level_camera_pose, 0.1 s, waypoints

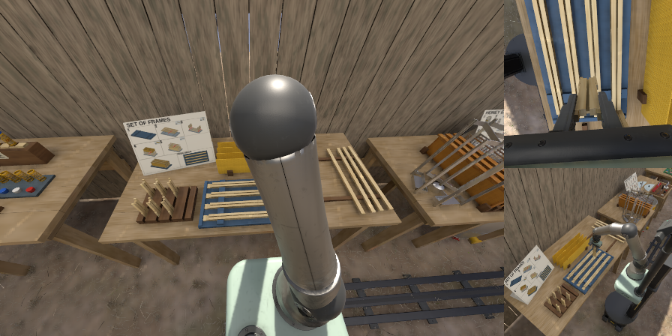R 84 567 447, 0 100 0, -7 0 100, 28. Base. Camera 761, 0 77 64, 100 0 0
R521642362500600500493500600028 B500500500

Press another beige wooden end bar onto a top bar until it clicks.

R528642363500600500493500600001
